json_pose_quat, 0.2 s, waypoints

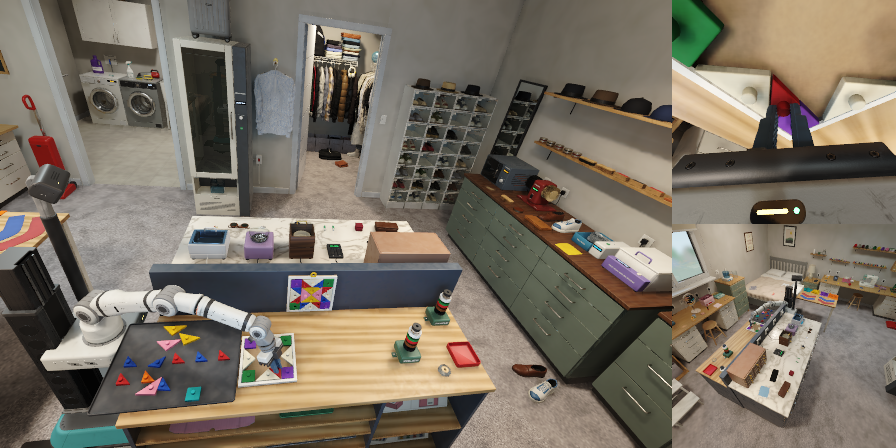R 832 -287 37, 32 -20 -93, 54 84 0, 14. Base. Camera 801 -1061 1255, 20 83 -53, 98 -16 13
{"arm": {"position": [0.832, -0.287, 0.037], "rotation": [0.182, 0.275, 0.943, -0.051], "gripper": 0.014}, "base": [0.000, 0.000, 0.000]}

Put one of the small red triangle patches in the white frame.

{"arm": {"gripper": 0.027}}
